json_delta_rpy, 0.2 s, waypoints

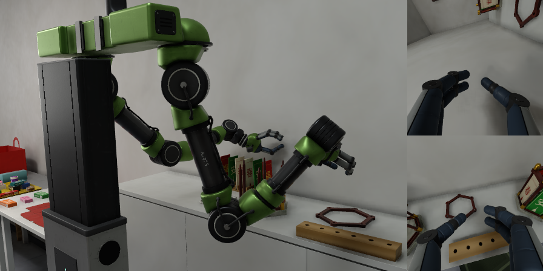R 501 -453 235, 81 -12 -58, -15 -99 0, 32, tips 0 -25 145, 12 24 147, -12 24 147. L 782 -59 241, 32 -95 8, 32 2 -95, 20, tips 0 19 145, 12 -18 146, -12 -18 146. Base. Camera -615 -943 509, 72 68 -14, 69 -73 -3

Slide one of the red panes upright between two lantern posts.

{"right": {"position": {"x": -0.2, "y": -0.3, "z": 0.0}, "rotation": {"roll": 0.0, "pitch": -0.1, "yaw": 0.0}, "thumb": {"thumb_x": 0.0, "thumb_y": 0.6, "thumb_z": -0.1}, "index": {"index_x": 0.0, "index_y": 0.1, "index_z": -0.1}, "middle": {"middle_x": 0.0, "middle_y": 0.1, "middle_z": -0.1}}, "left": {"position": {"x": 0.6, "y": -8.1, "z": -18.8}, "rotation": {"roll": 18.5, "pitch": 1.2, "yaw": 1.8}, "grip": 0.17, "thumb": {"thumb_x": 0.0, "thumb_y": 0.2, "thumb_z": 0.1}, "index": {"index_x": 0.0, "index_y": -0.3, "index_z": 0.1}, "middle": {"middle_x": 0.0, "middle_y": -0.3, "middle_z": 0.1}}}
